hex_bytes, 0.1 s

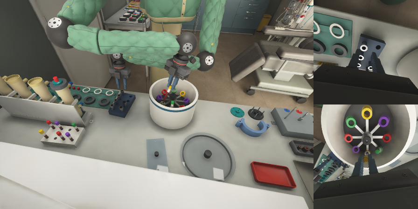R 75 451 565, -22 97 -7, 72 11 -68, 15. L -210 567 702, -3 99 -14, 98 0 -21, 32. Base. Camera 1429, 0 72 70, 100 -1 0

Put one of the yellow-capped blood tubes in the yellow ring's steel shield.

800800800800800800FFC80D7F38217FB7F77F5B45800800800
